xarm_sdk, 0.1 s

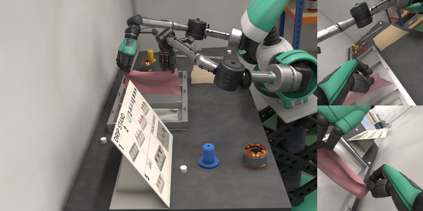R 712 -147 200, 26 -4 -96, 20 98 1, 0, tips 16 50 120, 19 61 126, 3 55 125, -12 52 122, -28 54 109. L 519 -95 185, 1 0 -100, 20 98 0, 0, tips 18 -48 120, 24 -61 126, 5 -60 125, -13 -53 122, -28 -55 109. Base. Camera 756 1475 845, -9 -88 -46, -99 14 -7
right.set_servo_cartesian([712.4, -146.6, 200.4, 179.3, 15.2, 168.2])
right.set_gripper_position(0)
right.move_thumb(16.3, 50.4, 119.7)
right.move_index(18.8, 60.7, 126.0)
right.move_middle(3.4, 55.2, 124.5)
right.move_ring(-12.5, 51.9, 121.6)
right.move_little(-27.9, 53.5, 108.9)
left.set_servo_cartesian([518.8, -94.6, 185.2, -179.9, 0.3, 168.7])
left.set_gripper_position(0)
left.move_thumb(18.5, -47.5, 120.5)
left.move_index(23.6, -61.1, 126.4)
left.move_middle(4.6, -59.7, 125.4)
left.move_ring(-12.6, -53.4, 121.7)
left.move_little(-28.0, -54.5, 109.1)
base.move(0.0, 0.0, 0.0)

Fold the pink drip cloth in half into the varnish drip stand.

right.set_servo_cartesian([710.4, -147.1, 201.9, 179.3, 15.4, 168.1])
right.move_thumb(19.1, 69.7, 108.4)
right.move_index(19.6, 38.5, 117.0)
right.move_middle(4.4, 48.1, 121.2)
right.move_ring(-12.5, 52.3, 121.6)
right.move_little(-27.8, 53.5, 108.9)
left.set_servo_cartesian([516.6, -95.1, 186.4, -180.0, 0.4, 168.6])
left.move_thumb(19.2, -69.7, 108.3)
left.move_index(20.1, -39.6, 117.8)
left.move_middle(4.5, -50.5, 120.9)
left.move_ring(-12.6, -53.9, 121.6)
base.move(10.1, 0.0, 0.0)
